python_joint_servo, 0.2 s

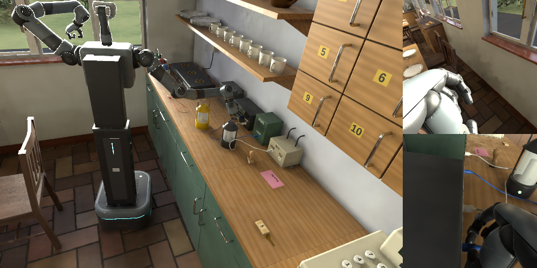R joints -11 39 58 56 -7 -83 130, 12 -853 932, 9 -42 -90, -99 8 -14, 0, tips 14 36 106, 25 55 109, 6 45 63, -14 43 56. L joints 15 134 16 125 -75 96 -41, 401 281 1344, 41 -5 -91, 4 -100 7, 13, tips 17 -26 107, 26 -67 109, 6 -44 75, -13 -40 67. Torso joints 791. Base. Camera -1558 -359 1892, 81 -12 -57, -10 -99 7
right.servo_j([-0.197, 0.686, 1.015, 0.969, -0.125, -1.444, 2.274])
right.gripper.move(0.000)
right.move_thumb(0.014, 0.036, 0.106)
right.move_index(0.025, 0.055, 0.109)
right.move_middle(0.006, 0.045, 0.063)
right.move_ring(-0.014, 0.043, 0.056)
left.servo_j([0.268, 2.337, 0.288, 2.175, -1.315, 1.673, -0.723])
left.gripper.move(0.013)
left.move_thumb(0.017, -0.026, 0.107)
left.move_index(0.026, -0.067, 0.109)
left.move_middle(0.006, -0.044, 0.075)
left.move_ring(-0.013, -0.040, 0.067)
torso.move(0.791)
base.move(0.000, 0.000, 0.000)

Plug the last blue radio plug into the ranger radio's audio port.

right.servo_j([-0.200, 0.683, 1.016, 0.977, -0.124, -1.447, 2.271])
right.move_thumb(0.014, 0.034, 0.106)
right.move_index(0.025, 0.056, 0.109)
right.move_middle(0.006, 0.045, 0.064)
right.move_ring(-0.013, 0.042, 0.056)
left.move_thumb(0.017, -0.025, 0.108)
left.move_index(0.025, -0.067, 0.109)
left.move_middle(0.006, -0.044, 0.076)
left.move_ring(-0.013, -0.041, 0.067)
